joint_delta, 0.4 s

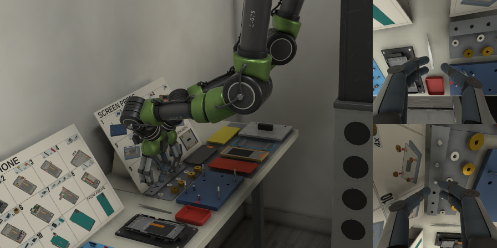R joints -34 13 57 -27 -35 -139, 508 36 852, 0 0 -100, -98 -18 0, 16, tips 0 -17 145, 12 16 147, -12 16 147. L joints 3 1 80 33 -92 71, 446 194 891, 2 9 -100, -23 -97 -9, 23, tips 0 21 146, 12 -20 147, -12 -19 147. Torso joints 843. Base. Camera -354 1346 1599, 47 -80 -36, -87 -48 -8

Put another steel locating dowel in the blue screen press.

R500500500500500500501t500500501i500500500m500500500 L549490507570633684501t500499500i500500500m500500500 B500500500
